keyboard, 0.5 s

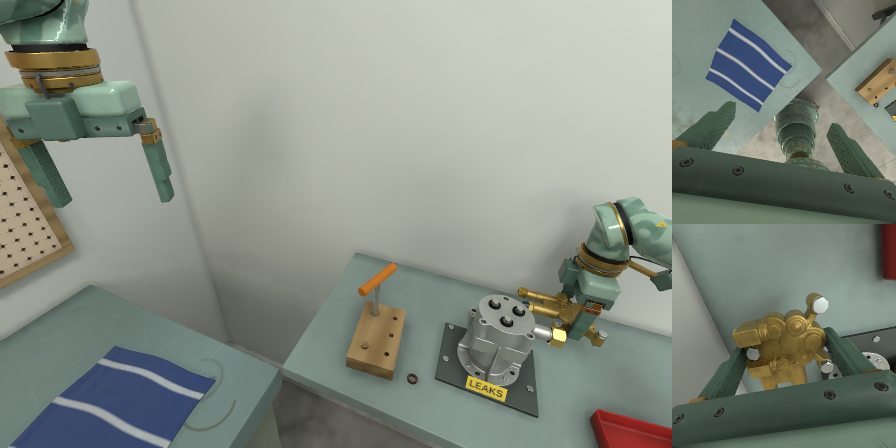R 457 479 423, 1 100 0, -40 0 -92, 90. L -269 172 340, 0 100 0, 99 0 11, 110. Base. Camera 1412, 0 54 84, 100 0 0

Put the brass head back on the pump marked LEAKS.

R> a62 r94 s16 x10
